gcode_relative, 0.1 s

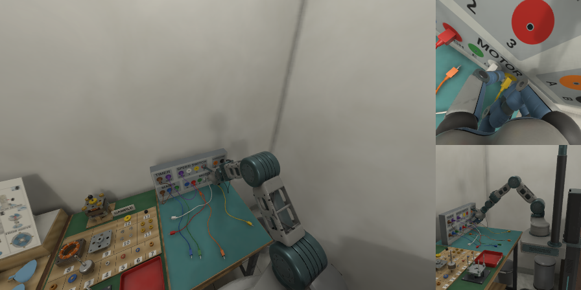R 697 -143 84, 70 -4 -72, -5 -100 0, 22, tips 0 -24 161, -23 0 94, 0 17 157, 17 0 122. Base. Camera 23 126 762, 79 -35 -51, -41 -91 0

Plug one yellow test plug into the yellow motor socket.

G91 G1 X-0.9 Y-0.4 Z-0.5 A0.0 B0.0 C0.2 S33.1
M100 (thumb) 0.0 -0.7 -2.1
